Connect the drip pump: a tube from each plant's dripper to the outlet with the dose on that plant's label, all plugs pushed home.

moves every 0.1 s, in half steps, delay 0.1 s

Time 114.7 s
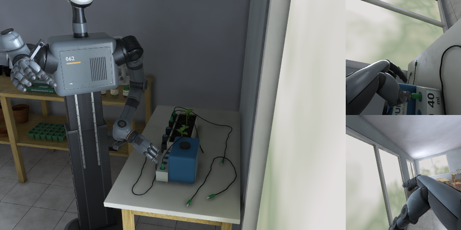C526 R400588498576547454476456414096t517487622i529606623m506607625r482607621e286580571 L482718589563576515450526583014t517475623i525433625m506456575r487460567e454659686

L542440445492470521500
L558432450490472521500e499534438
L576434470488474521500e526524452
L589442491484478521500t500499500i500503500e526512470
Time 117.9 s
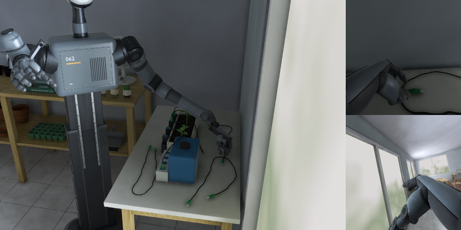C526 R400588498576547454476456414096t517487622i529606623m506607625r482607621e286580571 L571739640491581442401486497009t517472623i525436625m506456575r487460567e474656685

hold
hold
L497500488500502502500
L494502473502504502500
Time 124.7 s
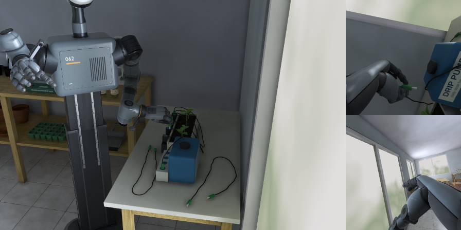C526 R400588498576547454476456414096t517487622i529606623m506607625r482607621e286580571 L496687623560564549420545540000t516465623i524443624m506455564r486458556e445650696

L461574483507536486500e530498504
L477580486509536489500
L491582489513536493500
L503582492516532503500
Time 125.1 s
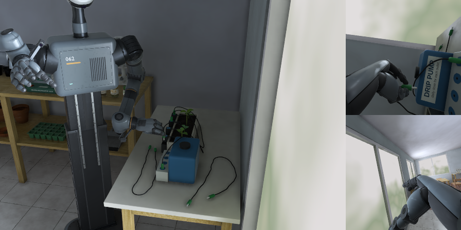C526 R400588498576547454476456414096t517487622i529606623m506607625r482607621e286580571 L489700619576555536436550559000t516465623i524443624m506455564r486458556e451649697

L511578493519528511500
L514566495519522513500
L514552495517516515500
L510534499515510513500
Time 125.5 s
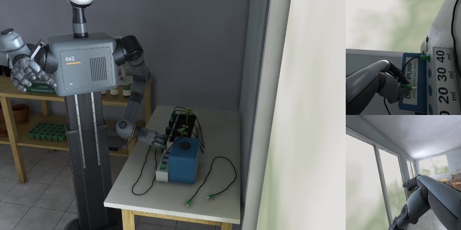C526 R400588498576547454476456414096t517487622i529606623m506607625r482607621e286580571 L491716618579555527448538576000t516465623i524443624m506455564r486458556e458650696

L506518498509506509500
L502506500504504504500t506485495i499515494m500500499
Lt506491497i499510496r500499500
Lt505493498i499508497
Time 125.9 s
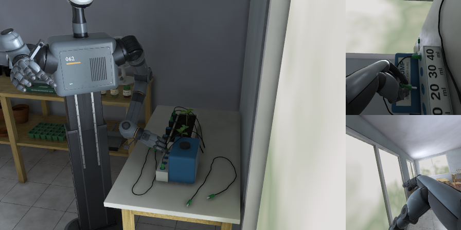C526 R400588498576547454476456414096t517487622i529606623m506607625r482607621e286580571 L493721618577558527450529582000t516465623i524443625m506455563r486458556e461649696

hold
hold
Lt501492498i499508497
hold
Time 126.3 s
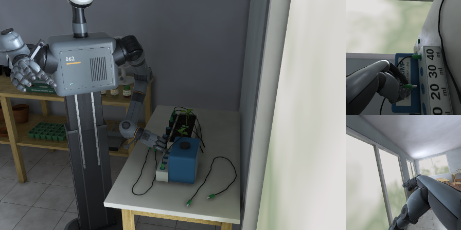C526 R400588498576547454476456414096t517487622i529606623m506607625r482607621e286580571 L492721618577558526450529582002t519467623i524442625m506455563r486457556e461649696

L500500500
hold
hold
hold
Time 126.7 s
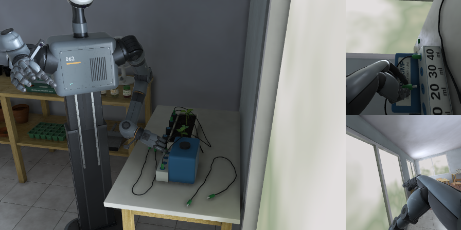C526 R400588498576547454476456414096t517487622i529606623m506607625r482607621e286580571 L492721618577558526450529582002t518467623i524442624m506455563r486457556e461649696

hold
hold
hold
hold
L500506500508500501500
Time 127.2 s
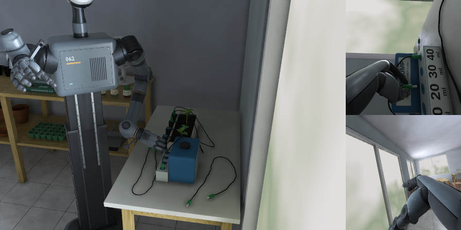C526 R400588498576547454476456414096t517487622i529606623m506607625r482607621e286580571 L492721618577558526450529582002t518467623i524442624m506455563r486457556e461649696

L502512500514500499500
L502514500516500499500
L502514500514500501500t500491498
L502510500510500501500
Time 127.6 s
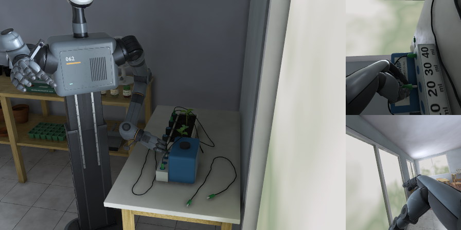C526 R400588498576547454476456414096t517487622i529606623m506607625r482607621e286580571 L493723618577555532450521584002t518467623i524442624m506455563r486457556e460651695

hold
hold
hold
hold
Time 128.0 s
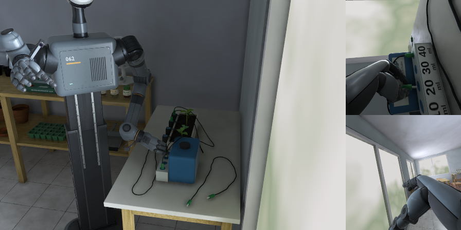C526 R400588498576547454476456414096t517487622i529606623m506607625r482607621e286580571 L493724618577554533450519585001t517466624i524442624m506455563r486457556e460651694

L500502502
L500504502
L500506500
L500508498
L500508500
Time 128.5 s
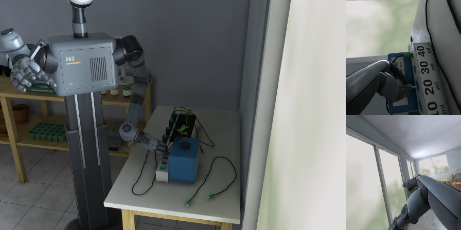C526 R400588498576547454476456414096t517487622i529606623m506607625r482607621e286580571 L493725618577554533450519585001t517466624i524442624m506455563r486457556e460652694

L500506500
Lt503491497
Lt503489496i499510496
Lt504487496i499512496
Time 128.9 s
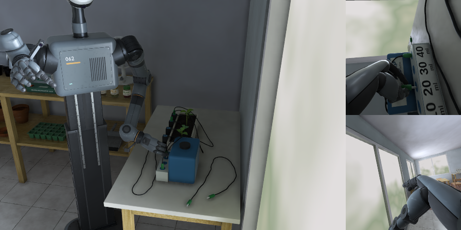C526 R400588498576547454476456414096t517487622i529606623m506607625r482607621e286580571 L493726618577554533450519585001t516466623i524442625m506455563r486457556e459652694

Lt504485495i499515494
L502498502t504483494i498517493
L500494502t504483494i498518492
L500492500t504485495i499515494
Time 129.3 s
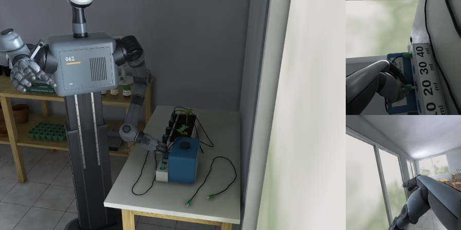C526 R400588498576547454476456414096t517487622i529606623m506607625r482607621e286580571 L493726618577554533450519585000t516465623i524442625m506455563r486457556e459652694

L500494498t503491497i499509496
L500498498t503493498i499507498
hold
Lt503492498
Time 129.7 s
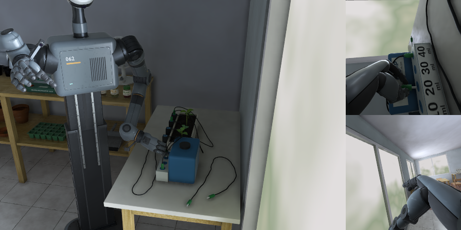C526 R400588498576547454476456414096t517487622i529606623m506607625r482607621e286580571 L493725618577554533450519585001t516466623i524442625m506455563r486457556e459652694

Li499508497
hold
hold
L498500502488500495500
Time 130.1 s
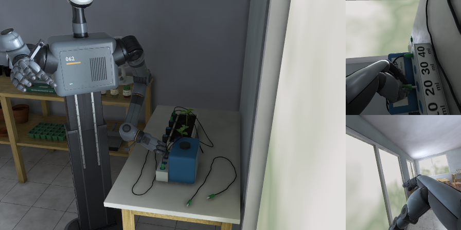C526 R400588498576547454476456414096t517487622i529606623m506607625r482607621e286580571 L493725618577554533450519585001t517466623i524442625m506455563r486457556e459652694

L498500504480500493500
L500500504486500495500
L500502502494500498500
L500504500
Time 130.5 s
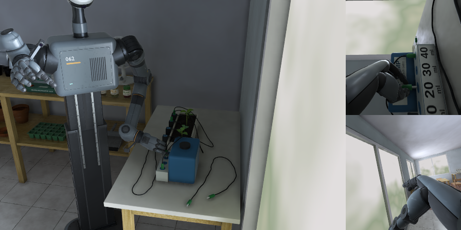C526 R400588498576547454476456414096t517487622i529606623m506607625r482607621e286580571 L493725618579555528451528582001t517466623i524442625m506455563r486457556e460652694

L500506500
L500508500
L500508500
hold
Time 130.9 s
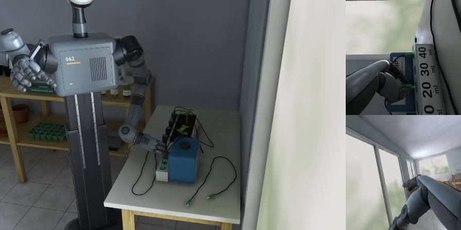C526 R400588498576547454476456414096t517487622i529606623m506607625r482607621e286580571 L493726618579554528451529582001t517466623i524442625m506455563r486457556e460652694

L500502500
hold
hold
L500506500t502489497i499511496
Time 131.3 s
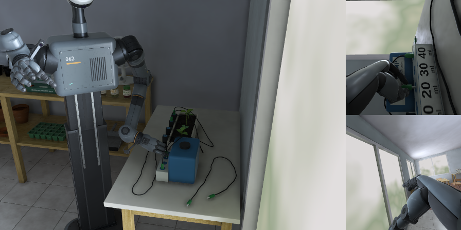C526 R400588498576547454476456414096t517487622i529606623m506607625r482607621e286580571 L493726618579554528451529582001t517466623i524442625m506455563r486457556e460652693

L500510500t503487496i499513495
L500512502t503486495i499515494
L500512504t504485495i499517493
Lt505484494i499519492
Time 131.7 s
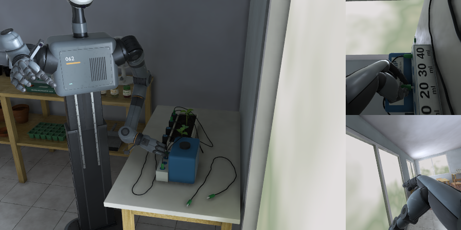C526 R400588498576547454476456414096t517487622i529606623m506607625r482607621e286580571 L492727618579554528451529582000t515464623i524442625m506455563r486457556e460653693

hold
L502504502t505483494
hold
Lt504487496i499515494
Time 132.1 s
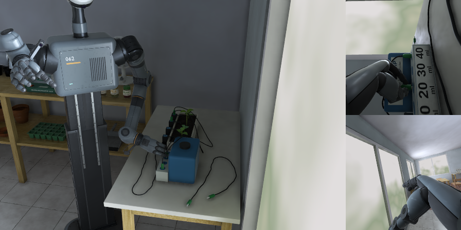C526 R400588498576547454476456414096t517487622i529606623m506607625r482607621e286580571 L492728618579554528451529582000t516464622i524442625m506455563r486457556e460653693

L500504500t501496499i499505499
L500502500t500501500i500499500
L500502500t500501500i500499500
Lt501502500i500498500
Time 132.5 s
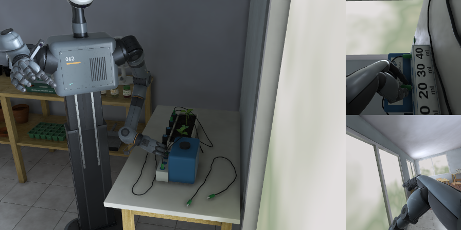C526 R400588498576547454476456414096t517487622i529606623m506607625r482607621e286580571 L492728618579554528451529582001t515465623i525441625m506455563r486457556e460653692

Lt501502500i500498500
L500498500t501503500i500497500
hold
L502496500m500501504r500502504
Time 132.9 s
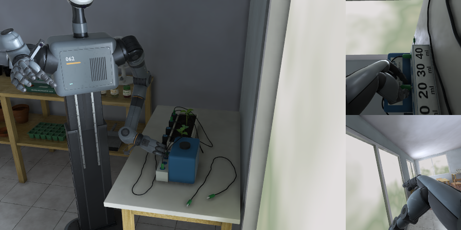C526 R400588498576547454476456414096t517487622i529606623m506607625r482607621e286580571 L492728618579554528451529582004t515467623i525439625m506455563r486457556e459653692

L504490502498500502500t501502501m500502507r500501505
L508482505498500504500t501499501i499504500m500501511r500503510
L510478505498500506500t501497501i499506500
L508480503498500506500t501495500i500506500m500499505
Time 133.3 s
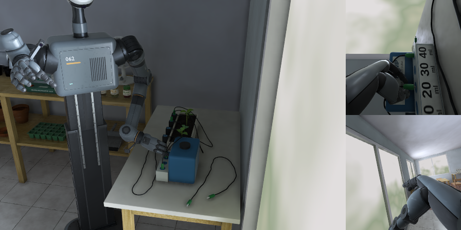C526 R400588498576547454476456414096t517487622i529606623m506607625r482607621e286580571 L493726618578556527451529582005t516469624i525439625m506457572r487459564e460652694

L504488502t500494500i499507500
L502494502t500494500i499507500
Lt500495500i499507499
L500502500t501494498i499509497
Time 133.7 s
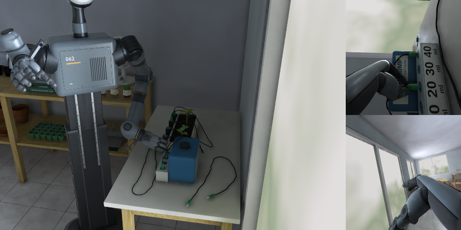C526 R400588498576547454476456414096t517487622i529606623m506607625r482607621e286580571 L494723619577558527450528582000t516464624i524445626m506456575r487460567e461649696

L500510500t502485495i499517493m500500497r500500497
L500516502t502480492i498522490
L498520504t503478491i498525488m500500497r500500497
L498524506t505476490i498528487m500500497r500500497
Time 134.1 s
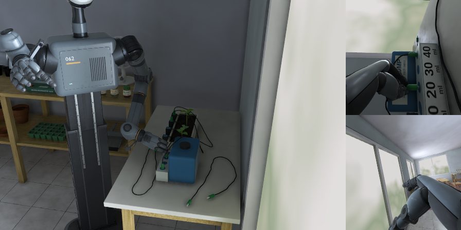C526 R400588498576547454476456414096t517487622i529606623m506607625r482607621e286580571 L494724619577557527450529582000t515462623i524446626m506456572r487460564e461650696

L497528510t506474488i498531484m500500497r500500497
L499532512t506472487i497534481m500500497r500500497
Lt507470486i497534480m500500497r500500497
L501526512m500500497
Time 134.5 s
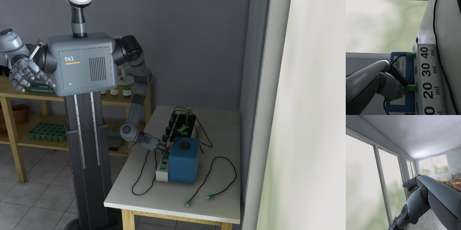C526 R399588498576547454476456414096t517487622i529606623m506607625r482607621e286580571 L494726618578557526451531581000t513460622i524446626m506456569r487460561e461651694

Lm500500497r500499497
Lm500500497
L503522510t507474488i497534481
L502508502t507476489i497532483m500499498r500499499
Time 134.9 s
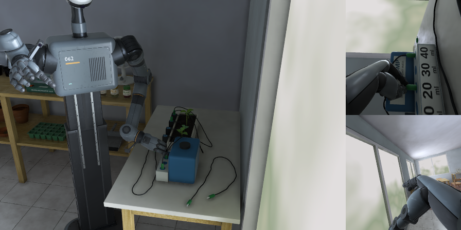C526 R399588498576547454476456414096t517487622i529606623m506607625r482607621e286580571 L493726618578557526451531581000t513458622i524445626m506456565r487459558e461651694

L502496496t507478491i498530485
L502494496t506479491i497528486r500499499
L500496498t506480492i498527487r500499499
Li498526487
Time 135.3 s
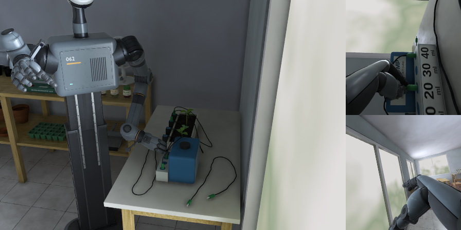C526 R400588498576547455476456414096t517487622i529606623m506607625r482607621e286580571 L494725618577558527450528582000t513459623i524446626m506455563r487458557e460651695

Lt506481493i498525488
hold
L500500500t505489496i499516493m500501502r500501502
L500502500t503504499i500500498m500500506r500501505
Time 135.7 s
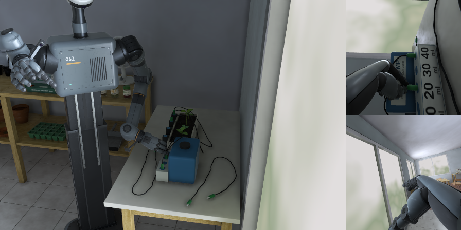C526 R400588498576547455476456414096t517487622i529606623m506607625r482607621e286580571 L494725618577558527450528582000t514459623i524446626m506455563r486457556e460651695

Lt503515501i501487500m500501510r500500507
L498502500500500502500t503515501i501486499r500500507
L494500498498500506500t502514501i501486500m500500505r500501505
L490496495495500512500t501506500i501495499m500500503r500502504
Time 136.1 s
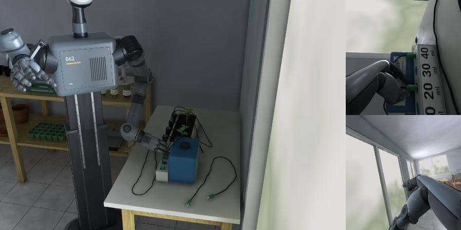C526 R400588498576547454476456414096t517487622i529606623m506607625r482607621e286580571 L494726618577558527450528582007t516470623i525437625m506456572r487458563e461651695

L484492495493500516500t500501500i500499500
L479486492493500518500t500498500i500501500m500500501
L473476488493500518500e501486514
L471470488493500516500
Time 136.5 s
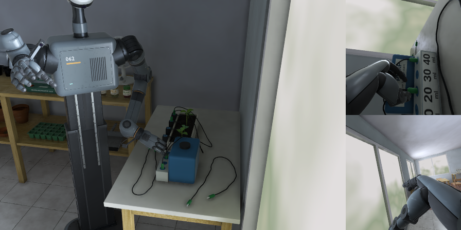C526 R400588498576547454476456414096t517487622i529606623m506607625r482607621e286580571 L489724616569568524446526580015t517475624i525432625m506456575r487460567e460649697

L482478493495500510500
L494492498
hold
hold
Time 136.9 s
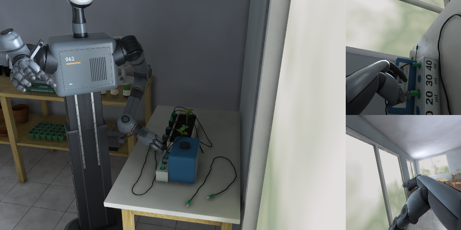C526 R400588498576547454476456414096t517487622i529606623m506607625r482607621e286580571 L486720615565573522445525579014t517474624i525433625m506456575r487460567e460646699

L496486504500492500500
L488468505500482500500
L478448504502472500500
L474434502504466500500
